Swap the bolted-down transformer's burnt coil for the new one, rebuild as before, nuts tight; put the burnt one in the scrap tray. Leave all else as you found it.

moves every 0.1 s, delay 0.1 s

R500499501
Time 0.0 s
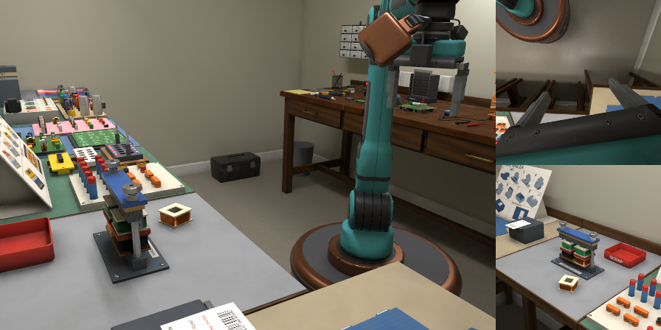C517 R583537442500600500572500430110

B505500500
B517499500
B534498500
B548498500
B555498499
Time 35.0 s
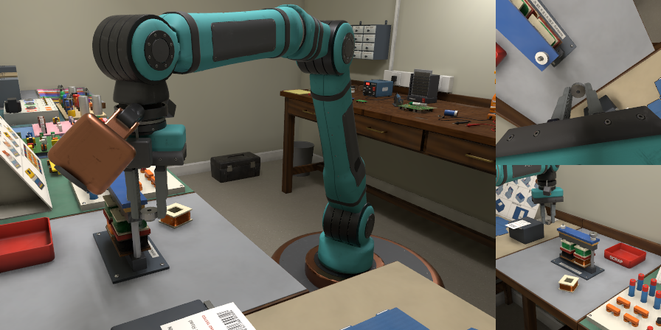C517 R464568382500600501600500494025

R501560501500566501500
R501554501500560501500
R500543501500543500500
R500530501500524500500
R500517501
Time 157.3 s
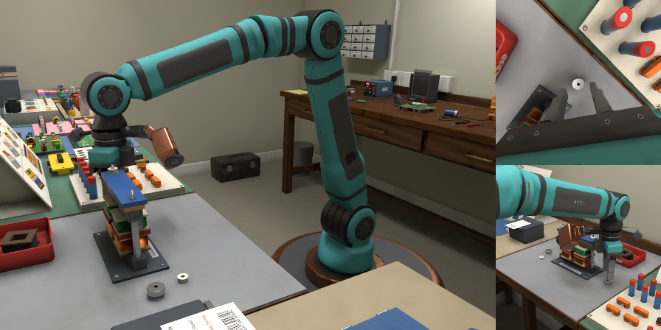C517 R429590451500600500511500599042

R501516501
R501522501
R500520500
R501513500
hold
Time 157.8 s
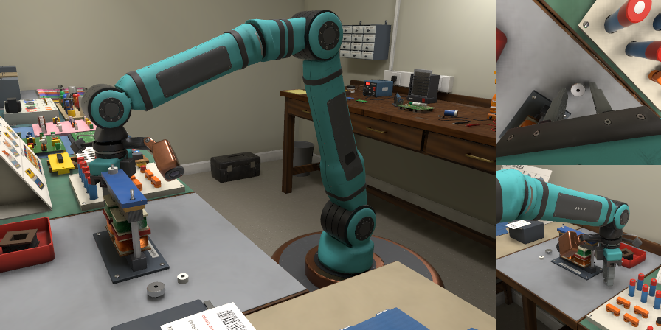C517 R428597451500600500511500599042

hold
hold
R501498500500500500480
hold
hold
hold
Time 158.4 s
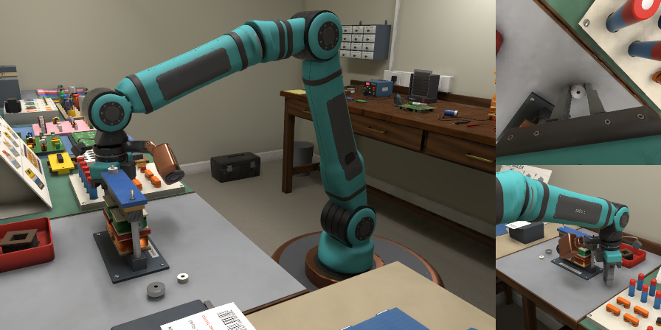C517 R429598451500600500511500599028

R501496500
R501490500500500500495
R501477500500497500500
R501461500500493501500
R501448501500489501500
R501439500500487500500
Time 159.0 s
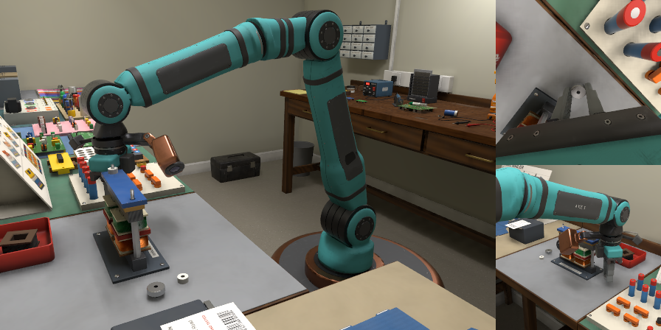C517 R428592451500600500508500600026

R502436499500486500500
R503436495500485500500
R505440488500484500500
R508446479500482500500
R512460468500481500500
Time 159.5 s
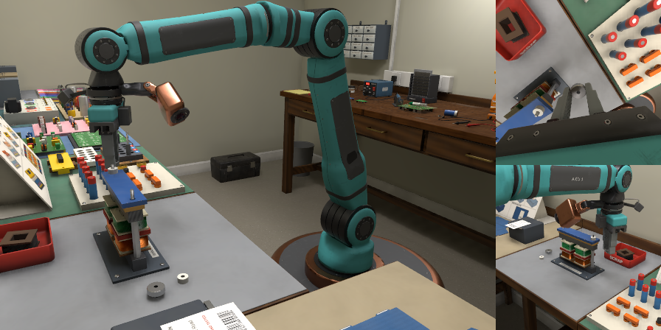C517 R429566450500600500487500599026

R517477458500482500500
R518493457500485500500
R515504464500487500500
R510508477500490500500
R505506489
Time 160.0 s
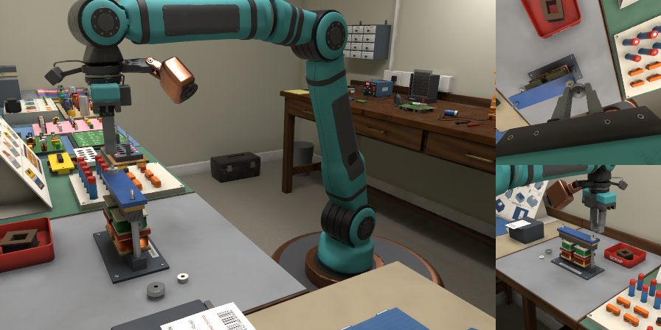C517 R435557434500600500463500593025

hold
hold
hold
R501500500
R501502500
R501504500
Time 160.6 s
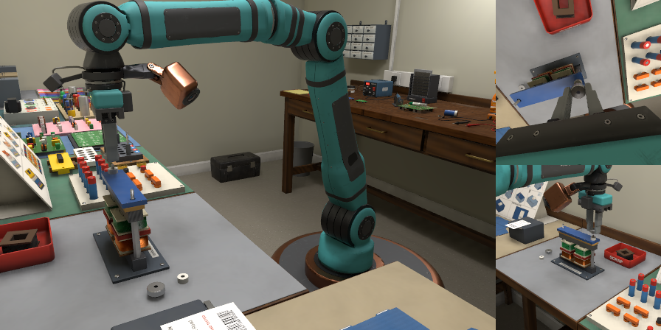C517 R435559431500600500459500591025

R501505500
R501505501
R501504501
R501502501
hold
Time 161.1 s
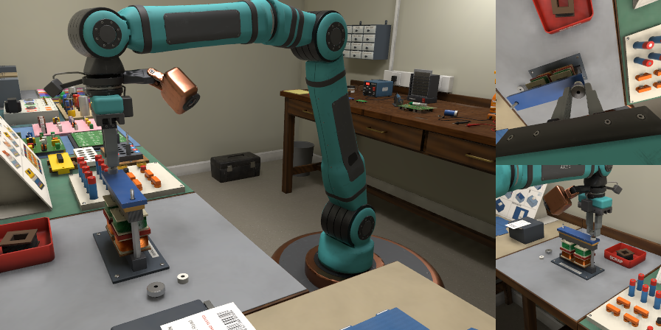C517 R436561431500600500459500591025

hold
R501500500500523500500
R500501500500546500500
R500501500500565500500
R500501501500569501500
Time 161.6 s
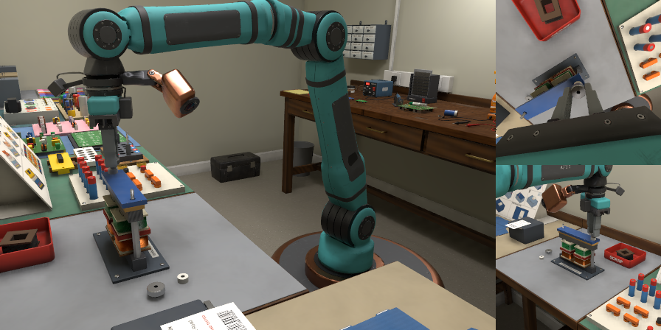C517 R436561431500600501488500599025

R501501501499570501500
R501501501499571501500
R501501501499571500500
R501501501500571500500
R501501501500571500500
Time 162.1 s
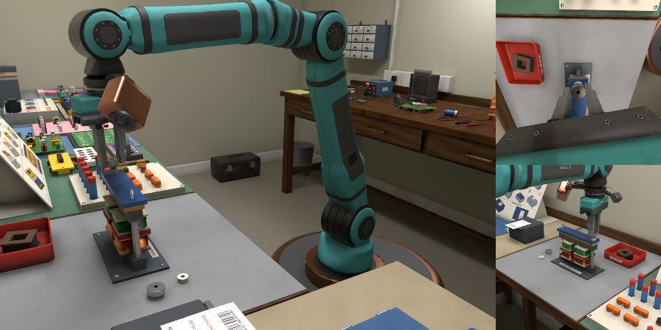C517 R436561431500600500580500561025

R501501501500571501500
R501501501500571501500
R501501501500570500500
R501501501500570500500
R501501501501571500500
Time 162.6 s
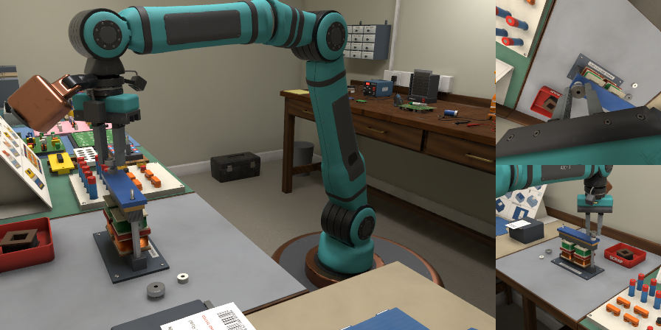C517 R436561431500600500593499462025

R501501501501571500500
R501501501501571500500
R501501501501571500500
R501501501501571500500
R501501500501571500500
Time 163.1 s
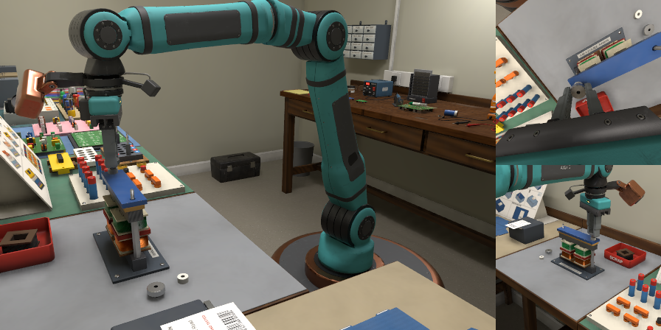C517 R436561431500600500514499401025

R501501500501570500500
R501501500501570500500
R501501500500571500500
R501501501500571500500
R501501501500571499500
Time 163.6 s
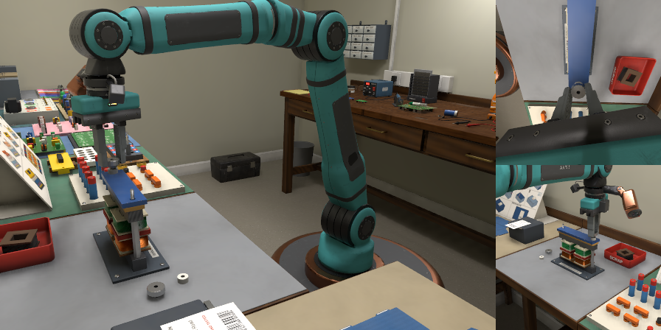C517 R436561431500600500422499438025

R501501501500571499500
R501501500500571499500
R501501500500571499500
R501500500500563499500
R501500500500524499500
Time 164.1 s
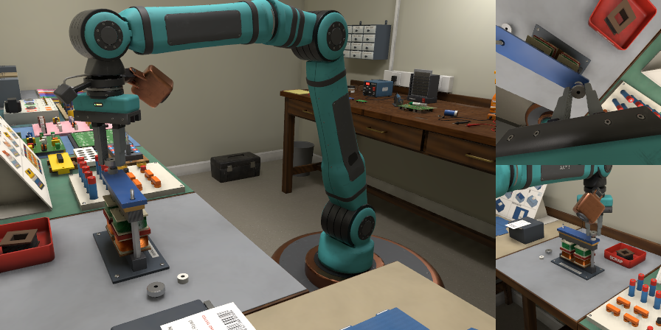C517 R436561431500600500404500527025

R501501500500479500510
R501501500500445500500
R501500501500432500500
R501498501500430500500
R501498501500430500500
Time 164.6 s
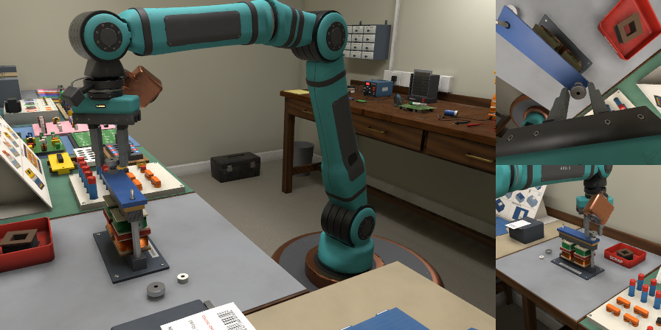C517 R435562431500600500400500496035

R501499500500430500500
R501499500500429500500
R501499500500429500500
R501498501500429501500
R501498501499430501500
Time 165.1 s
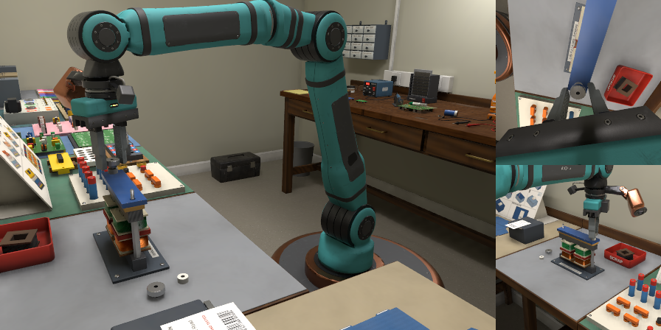C517 R435562431501600501454501411035

R501498501499430501500
R501498500499430500500
R501499500500430500500
R501499500500430500500
R501499501500430500500
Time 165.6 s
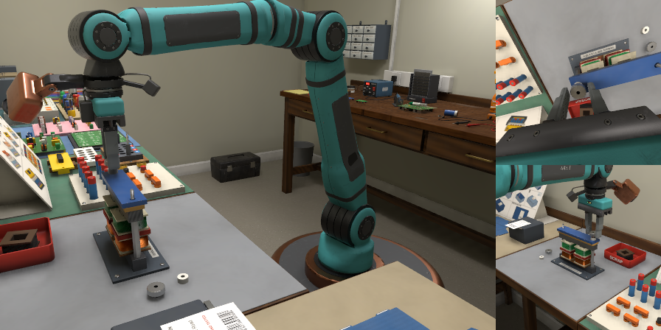C517 R435562431500600500553500415035

R501498501499430500500
R501498501499430500500
R501499500499430500500
R501499500500430500500
R501499500500429500500
